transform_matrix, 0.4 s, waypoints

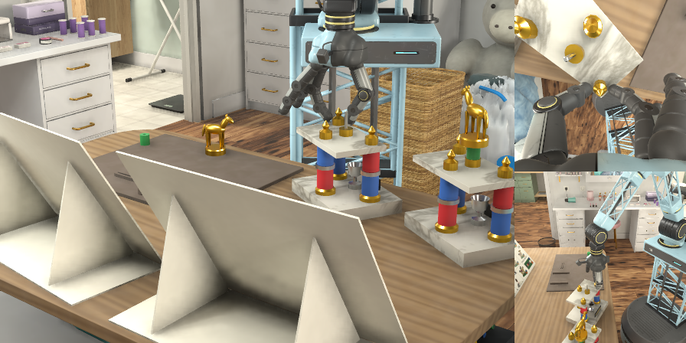R 629 -17 170, 0 0 -100, -39 -92 0, 28, tips 0 -26 175, 30 111 167, 0 25 178, -30 111 167. Camera 2351 1 659, -94 -10 -34, -10 99 -2
matrix: 0.919 -0.393 -0.001 0.629 -0.393 -0.919 0.001 -0.017 -0.001 -0.001 -1.000 0.170; gripper: 0.028; thumb: 0.000 -0.026 0.175; index: 0.030 0.111 0.167; middle: 0.000 0.025 0.178; ring: -0.030 0.111 0.167

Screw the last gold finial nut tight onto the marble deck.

matrix: 0.925 0.379 -0.001 0.629 0.379 -0.925 -0.002 -0.017 -0.002 0.001 -1.000 0.169; gripper: 0.024; thumb: 0.000 -0.024 0.175; index: 0.030 0.125 0.157; middle: 0.000 0.021 0.178; ring: -0.030 0.125 0.157
